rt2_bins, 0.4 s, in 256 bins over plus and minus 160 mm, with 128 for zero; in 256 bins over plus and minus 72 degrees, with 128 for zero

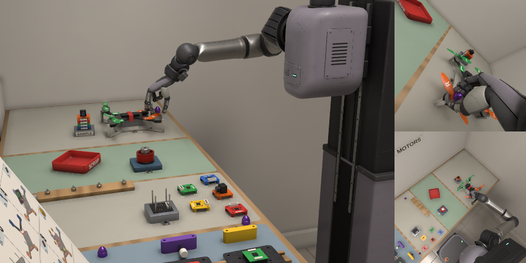R 368 -425 74, -2 1 -100, 91 -40 -3, 19, tips 14 24 105, 21 55 105, 5 56 105, -9 35 49. Base. Camera 725 1150 523, -28 -91 -31, -95 30 -1

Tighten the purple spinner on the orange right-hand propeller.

0 129 128 128 128 128 205 199 128 128 128 128 128 128 128 127 128 128 128 128 128 128 128
